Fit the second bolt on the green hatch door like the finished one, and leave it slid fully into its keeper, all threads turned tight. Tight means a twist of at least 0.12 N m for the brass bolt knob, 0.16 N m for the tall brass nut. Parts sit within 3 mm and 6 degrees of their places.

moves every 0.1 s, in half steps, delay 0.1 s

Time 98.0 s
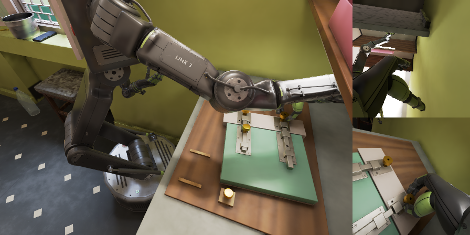C546 R594618366501600500473501596025t515527624i524567625m507567625r490540566l479539559e531570336 L467638478546428551424497564096t515512623i521394624m504394625r487393622l472396602e401608502

R497498501498506499500t502516495i499493498m499493498r500500498l500501498
R499498502500532500500t503525491i498489497m499489496r500500497l501500497
R498498503500572500500t502523492m499488495r500500497l501500497
R498496503501594498500m500489496r500500497l501501497e430528417
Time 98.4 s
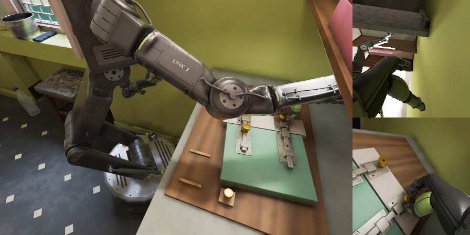C546 R594618366501600499492501600019t516531623i523564625m506565625r490540564l479539557e528572333 L467638478546428551424497565096t515512623i521394624m504394625r487393622l472396602e401608502

R499496502501600498500t501520493m500490496r500500497l500500498
R499496504501600498500t500517495i499493498m500491497r500500497l500500498e441522449
R500496507501602498500t500514495i499494498m500493497r500500497l500500498e446552488
R501496506503604499500t500512497i500496499m500494498l500501498e457566517
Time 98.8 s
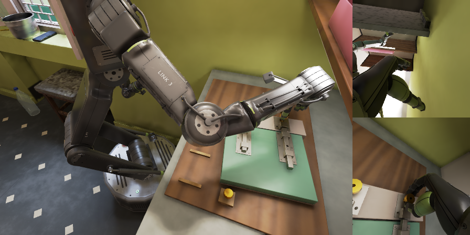C546 R594617366501600499562500579019t515531624i523563625m506566625r490540560l479539554e514578318 L466638478546428551424497564096t515512623i521394624m504394625r487393622l472396602e401608502

R502496504502604501500t501511497i500497499r500501497l500501498
R502496504500600500500t501509497i500498499m500495498e493540536
R502496504498602499500t501509498l500501499
R503496502499606502500t501508498r499501499l500501499
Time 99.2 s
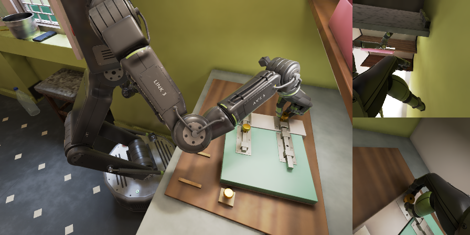C546 R594617366501600502599499513020t514530624i524563624m506566625r490541557l479540552e508589322 L466638478546428551424497564096t515512623i521394624m504394625r487393622l472396602e401608502

R503496502499606502500t501511497i499497499m500494498l500501499
R502496501497604501500t501513497r500502499
R502496501497604501500i499496500m499493498
R502496501499586502500t502514496
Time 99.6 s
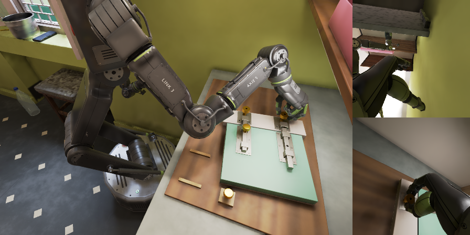C546 R595618366501600502579501438020t514530624i523563624m507566625r490542556l478542551e513596339 L466638479546428551424497564096t515512623i521394624m504394625r487393622l472396602e401608502

R499496502499544502500t502513496
Rt502510497i500498499m500495498
Rt501507498i500499499m500496498
Rt501505499m500497499
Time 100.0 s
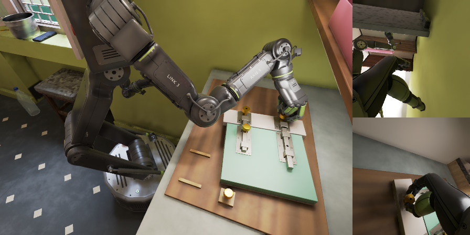C546 R595618366501600502557501418020t514530624i523563625m506566625r490543556l478542551e517596350 L467638479546428551424497564096t515512623i521394624m504394625r487393622l472396602e401608502

Rt500503499i500499500m500498499
R498498499500496500500t500501500i500499500m500499500
R498498499500476500500t500498500i500501500m500502500
R498498499500438500500t500497500i500504500m500504500
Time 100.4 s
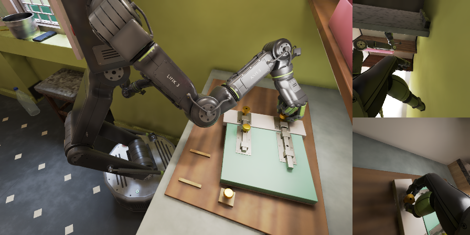C546 R595618366501600502560501420022t514529624i524564625m506566625r490543556l478542551e517596349 L467638479546428551424497564096t515512623i521394624m504394625r487393622l472396602e401608502

R497498498500408500500t500494500i500507500m500506500r500499502l500499501e465494412
R496498499500398500500t500494500m500503500r500499504l500499504
R496498499500396500500l501498506
R496498502502396501500t501499500r500499506
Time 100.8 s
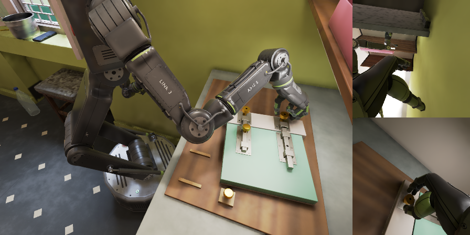C546 R595618366500600501597500475034t514522624i524570625m506571625r490542559l478540553e511595334 L466638478546428551424497564096t515512623i521394624m504394625r487393622l472396602e401608502

R496498502502396501500l500500502
R497496501501398498500r500499505l500500502
R497498501503400499500r500500502
R498498499502400501500r500500502l500500502
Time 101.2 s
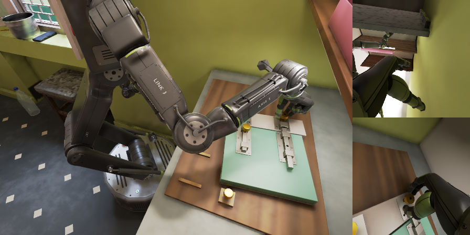C546 R594617366501600500586500550034t515522624i524571625m506571625r491540565l478540557e508587320 L466638478546428551424497564096t515512623i521394624m504394625r487393622l472396602e401608502

R500498500502400501500
R500496500503400499500
R499496502501410498500l501499501
R499496502501448498500
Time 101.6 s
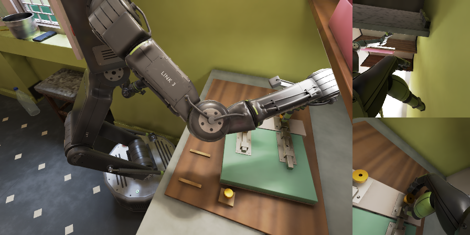C546 R594618366501600500529500596034t515522624i524571625m506571625r490541566l478540559e517580323 L467638478546428551424497564096t515512623i521394624m504394625r487393622l472396602e401608502

hold
R497498501500498500500
hold
hold
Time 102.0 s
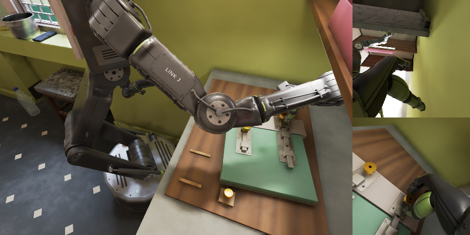C546 R594618366501600500515499599034t515522624i524571625m506571625r491541566l479539560e522578327 L467638478546428551424497564096t515512623i521394624m504394625r487393622l472396602e401608502

R499498502498502499500t500505500i500497500m500495500
R499498502498504499500
R497498501500506500500t500505500i500497500m500495500
R497498501500506500500t500504500i500497500m500497500
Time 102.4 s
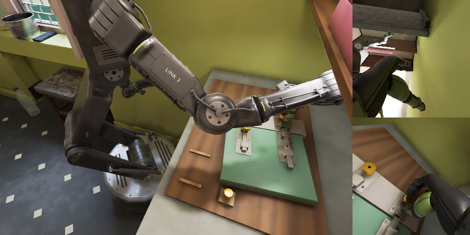C546 R594618366501600500517500599026t515526624i524568625m506567625r491541566l479539560e521578327 L467638478546428551424497564096t515512623i521394624m504394625r487393622l472396602e401608502

R499498502500506500500i500497500
R499498502500512500500t500505499i500499500m500497499
R499498502500546500500t501517495i499495499m500492497r499500497l500501498
R499498502500582500500t503525491i499490497m500487495l501500497
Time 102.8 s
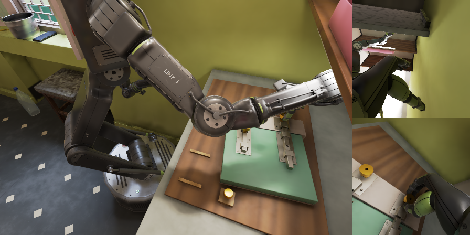C546 R595618366501600500528500596022t515528624i524565625m506565625r490541566l479539560e520579326 L467638478546428551424497564096t515512623i521394624m504394625r487393622l472396602e401608502

R496496502500596500500t503521492i499492497m500489495r500500497l501500497e448524463
R498496503500596500500t502518494i499492498m500489496r500500497l501500497
R498496506500598500500t502515496i499493499m500490497
R498496506498600499500t502514496i499494499r500500497l500500498e487532520
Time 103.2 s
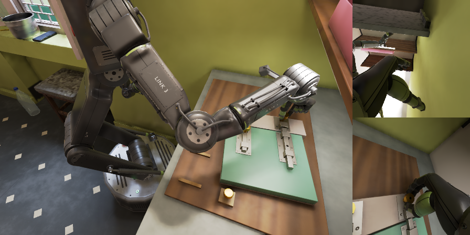C546 R594617366500600500584500555019t515531624i524565625m506565625r490540562l479539556e510583318 L467638478546428551424497564096t515512623i521394624m504394625r487393622l472396602e401608502

R499496504500600500500t502512497i499496499m500492497r500500497l500500498
R502496504500600500500t503509498i499497499m500494498l500500498
R502498504498602499500t503506498i499499499m500495498r500501497l500501498
R501496503498598499500t503505499i499500500m500496499
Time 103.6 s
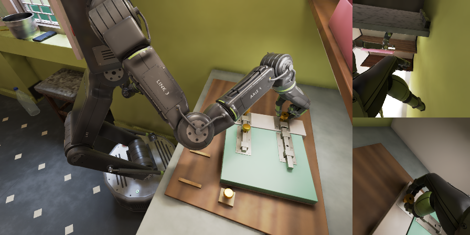C546 R595618366501600502599500483021t514529624i524564625m506565626r490540559l479539553e509591326 L466638478546428551424497564096t515512623i521394624m504394625r487393622l472396602e401608502

R501496503499564502500t503505499r500502499l500501500
R501496503499522502500t502507498i499498499m500495498
Rt502509498l500501500
Rr499501499l500501499
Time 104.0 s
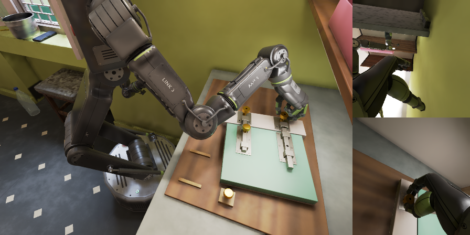C546 R595618366501600502585500447022t515528624i523565625m506565626r490542557l478541553e513595337 L467638478546428551424497564096t515512623i521394624m504394625r487393622l472396602e401608502

Rt502508498
Rt501503499i500499500m500498499r500500499
R501498503500492500500t500499500i500501500m500501500r501499501l500499501
R499498504500456500500t500497500i500503500m500503500
R498498503499418502500t500495500i500505500m500505500
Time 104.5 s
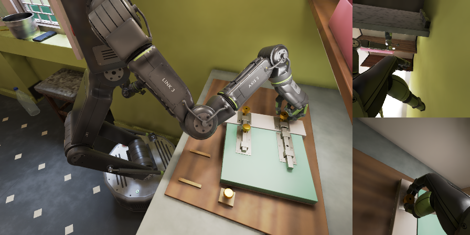C546 R595618366501600502586500450023t515527624i523565625m506565626r490542557l478541552e513594336 L466638478546428551424497564096t515512623i521394624m504394625r487393622l472396602e401608502

R496498499500402500500t500496500i500502500
R495496497502398501500i500502500m500504500r500499502l501500502
R497496498502398501500i500501501m500502500r500498503l501499504
R498498499501400498500r499499506
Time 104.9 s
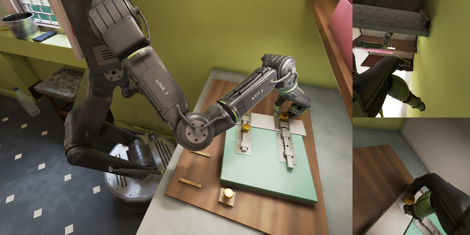C546 R594617367500600500599500516032t515523624i523569625m507571626r491541558l478540553e509588322 L466638478546428551424497564096t515512623i521394624m504394625r487393622l472396602e401608502

R498498499501404498500t500499500i501501500l500500503
R498498499503404499500l500500502
R498498499502404501500r500500502l500500502
R498498499500400500500r500500502
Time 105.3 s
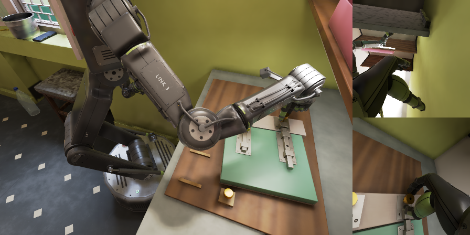C546 R594617366501600500563500578033t515523624i524570625m507572626r490540564l478540557e512581319 L466638478546428551424497564096t515512623i521394624m504394625r487393622l472396602e401608502

R499496502501424498500l500500501
R499496502501466498500
Rl501499501
hold
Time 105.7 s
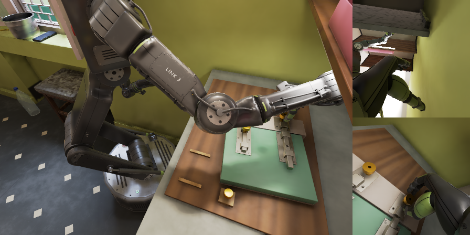C546 R594618366501600500515500599034t515522624i524571625m507572626r490540566l478540559e521577326 L467638478546428551424497564096t515512623i521394624m504394625r487393622l472396602e401608502

hold
hold
R499498502500504500500t500504501i500497501m500494500
R500498500499506502500
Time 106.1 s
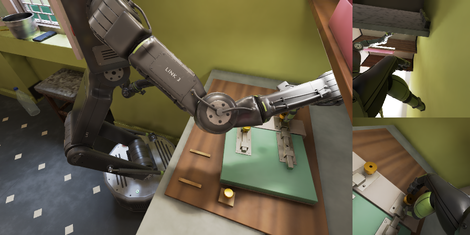C546 R594618366502600500515500599034t515522624i524571625m507572626r490540566l479539560e522577326 L467638478546428551424497564096t515512623i521394624m504394625r487393622l472396602e401608502

R500498500500506500500t500505500i500496500m500494499
R499496502500506500500t501505499
Rt501512497i499493499m500494498r500500498l500501498
R497498501500512500500t502518495i499491498m499491497r500500497l500500497
